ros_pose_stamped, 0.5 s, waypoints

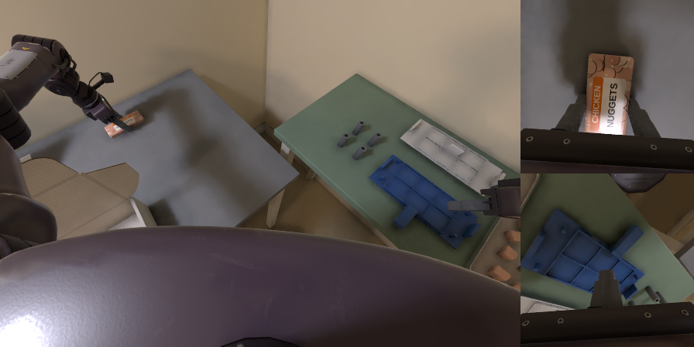R 288 -415 158, 25 26 -93, -6 97 25, 0. L 563 554 16, 15 -14 -98, -69 -73 0, 57. Base. Camera 117 6 577, 45 4 -89, 9 -100 0
right_pose: {position: {x: 0.2883, y: -0.4146, z: 0.1576}, orientation: {x: -0.014, y: 0.983, z: 0.129, w: 0.130}}
right_gripper: {position: 0.0000}
left_pose: {position: {x: 0.5634, y: 0.5541, z: 0.0156}, orientation: {x: 0.924, y: -0.368, z: 0.096, w: 0.038}}
left_gripper: {position: 0.0573}
base: {forward: 0.0000, left: 0.0000, turn_left: 0.000}

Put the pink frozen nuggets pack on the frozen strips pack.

right_pose: {position: {x: 0.2886, y: -0.4144, z: 0.1574}, orientation: {x: -0.014, y: 0.983, z: 0.128, w: 0.130}}
right_gripper: {position: 0.0001}
left_pose: {position: {x: 0.5640, y: 0.5544, z: 0.0588}, orientation: {x: 0.924, y: -0.368, z: 0.096, w: 0.038}}
left_gripper: {position: 0.0491}
base: {forward: -0.0001, left: 0.0002, turn_left: 0.000}
